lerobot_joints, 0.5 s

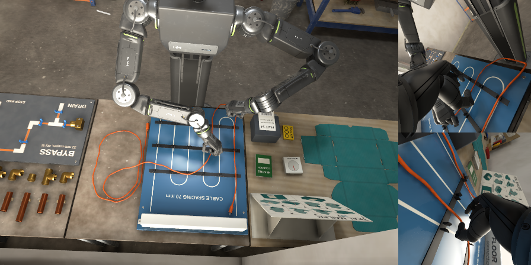R joints 50 13 -90 94 17 -52 10, 451 114 37, 45 -11 -89, 22 97 0, 13, tips 14 22 91, 14 58 91, 5 36 63, -9 34 56, -18 33 50. L joints 51 76 -73 130 104 -60 -74, 305 197 146, 8 -4 -100, 42 91 0, 12, tips 14 -22 91, 14 -57 92, 5 -36 63, -8 -34 55, -18 -33 50. Torso joints 782. Base. Camera 914 -16 1137, -46 6 -89, -4 100 9
{"right_j1.pos": 49.7, "right_j2.pos": 12.6, "right_j3.pos": -89.6, "right_j4.pos": 94.4, "right_j5.pos": 16.5, "right_j6.pos": -52.0, "right_j7.pos": 9.9, "right_grip.pos": 16, "right_thumb_x.pos": 14.0, "right_thumb_y.pos": 21.6, "right_thumb_z.pos": 90.6, "right_index_x.pos": 14.2, "right_index_y.pos": 57.5, "right_index_z.pos": 91.2, "right_middle_x.pos": 5.0, "right_middle_y.pos": 36.2, "right_middle_z.pos": 62.5, "right_ring_x.pos": -8.5, "right_ring_y.pos": 33.7, "right_ring_z.pos": 55.5, "right_little_x.pos": -18.1, "right_little_y.pos": 32.5, "right_little_z.pos": 50.0, "left_j1.pos": 51.0, "left_j2.pos": 76.3, "left_j3.pos": -73.1, "left_j4.pos": 130.3, "left_j5.pos": 103.6, "left_j6.pos": -60.0, "left_j7.pos": -74.1, "left_grip.pos": 15, "left_thumb_x.pos": 14.2, "left_thumb_y.pos": -21.7, "left_thumb_z.pos": 90.7, "left_index_x.pos": 14.3, "left_index_y.pos": -57.0, "left_index_z.pos": 91.7, "left_middle_x.pos": 5.0, "left_middle_y.pos": -36.1, "left_middle_z.pos": 62.7, "left_ring_x.pos": -8.4, "left_ring_y.pos": -33.7, "left_ring_z.pos": 55.2, "left_little_x.pos": -18.0, "left_little_y.pos": -33.2, "left_little_z.pos": 49.5, "t1.pos": 781.9, "forward.pos": 0.0, "left.pos": 0.0, "turn_left.pos": 0.0}

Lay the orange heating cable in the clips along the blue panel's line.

{"right_j1.pos": 48.3, "right_j2.pos": 12.3, "right_j3.pos": -89.9, "right_j4.pos": 92.3, "right_j5.pos": 15.0, "right_j6.pos": -50.1, "right_j7.pos": 10.1, "right_grip.pos": 16, "right_thumb_x.pos": 14.1, "right_thumb_y.pos": 22.0, "right_thumb_z.pos": 90.9, "right_index_x.pos": 14.1, "right_index_y.pos": 57.4, "right_index_z.pos": 91.1, "right_middle_x.pos": 5.0, "right_middle_y.pos": 36.3, "right_middle_z.pos": 62.7, "right_ring_x.pos": -8.5, "right_ring_y.pos": 33.7, "right_ring_z.pos": 55.6, "right_little_x.pos": -17.9, "right_little_y.pos": 32.6, "right_little_z.pos": 50.0, "left_j1.pos": 50.9, "left_j2.pos": 76.3, "left_j3.pos": -73.1, "left_j4.pos": 130.3, "left_j5.pos": 103.6, "left_j6.pos": -60.0, "left_j7.pos": -74.1, "left_grip.pos": 15, "left_thumb_x.pos": 14.2, "left_thumb_y.pos": -21.6, "left_thumb_z.pos": 90.8, "left_index_x.pos": 13.9, "left_index_y.pos": -56.7, "left_index_z.pos": 91.4, "left_middle_x.pos": 5.0, "left_middle_y.pos": -36.3, "left_middle_z.pos": 62.0, "left_ring_x.pos": -8.4, "left_ring_y.pos": -33.7, "left_ring_z.pos": 55.7, "left_little_x.pos": -17.7, "left_little_y.pos": -33.2, "left_little_z.pos": 49.1, "t1.pos": 781.9, "forward.pos": 0.1, "left.pos": 0.0, "turn_left.pos": 0.0}
